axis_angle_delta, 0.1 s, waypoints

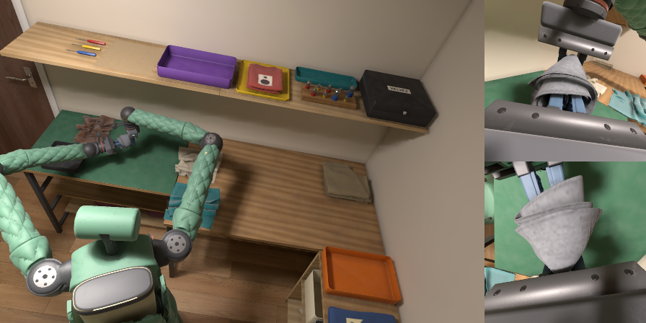R 857 -155 152, -1 0 -100, 99 13 -1, 15. L 853 -120 170, 14 -99 2, -99 -14 3, 9. Base. Camera -576 -111 1547, 60 -33 -73, -34 -93 15

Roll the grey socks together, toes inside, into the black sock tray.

right position: -0.1 0.2 0.0; rotation: 0.43 -0.25 0.87 0.4; gripper: 1.0
left position: -0.1 0.7 0.0; rotation: 0.46 0.87 -0.19 0.2; gripper: 1.0
base: 0.0 0.0 0.0
